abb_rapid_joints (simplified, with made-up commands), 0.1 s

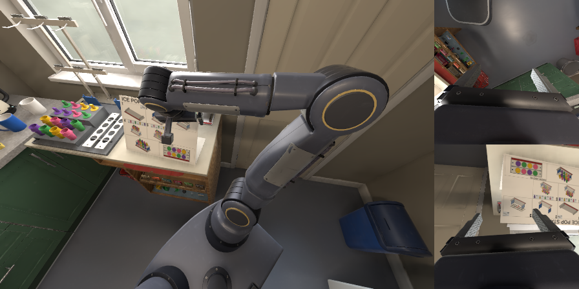R joints -17 -5 13 110 -46 80 81, 373 -235 328, 36 -35 -87, 70 71 0, 110. L joints 28 1 2 81 -18 89 -27, 342 464 322, 0 0 -100, 0 100 0, 110. Torso joints 581. Base. Head -45 53. Camera 24 -52 687, 43 -43 -79, -70 -71 0
T_ROB_R: MoveAbsJ [-16.9,-5.1,13.4,109.9,-46.0,80.0,81.5], v10, fine, tool0;
T_ROB_R: g_MoveTo 110.0;
T_ROB_L: MoveAbsJ [28.1,1.0,1.8,80.6,-18.0,89.4,-27.5], v10, fine, tool0;
T_ROB_L: g_MoveTo 110.0;
Set_torso [581.4];
Set_base [0.0,0.0,0.0];
Set_head [-44.7,52.6];

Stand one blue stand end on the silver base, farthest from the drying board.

T_ROB_R: MoveAbsJ [-16.9,-4.9,13.4,109.8,-46.0,80.0,81.5], v300, fine, tool0;
T_ROB_L: MoveAbsJ [28.1,1.1,1.9,80.5,-18.0,89.4,-27.4], v300, fine, tool0;
Set_base [40.1,28.7,-0.6];
Set_head [-44.6,52.6];
